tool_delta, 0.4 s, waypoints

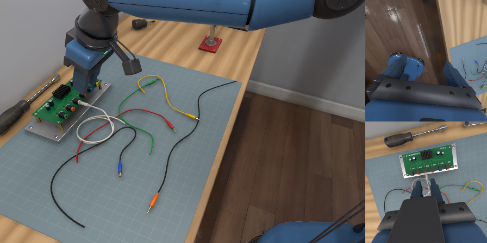R -189 365 448, -36 92 14, 36 0 93, 24. L 128 260 -25, -17 99 1, -65 -12 75, 94. Camera 477, 4 73 68, 100 -5 0

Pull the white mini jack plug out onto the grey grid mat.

R488500529500500500500 L495496531500500500500
